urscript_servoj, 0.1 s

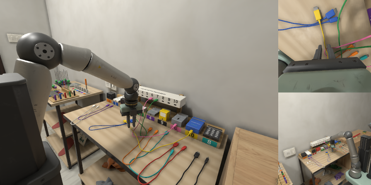R joints 81 15 -14 107 5 59 -66, 24 -459 40, 1 -1 -100, -50 -87 0, 18. Torso joints 247. Base. Camera -393 -30 423, 62 -72 -31, -76 -65 2
servoj([1.4085, 0.2547, -0.2369, 1.8656, 0.0842, 1.0231, -1.1594])
rq_move(213)
set_torso([0.247])
set_base([0.000, 0.000, 0.0000])

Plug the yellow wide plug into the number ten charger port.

servoj([1.4559, 0.2308, -0.2083, 1.8286, 0.1836, 1.0721, -1.3189])
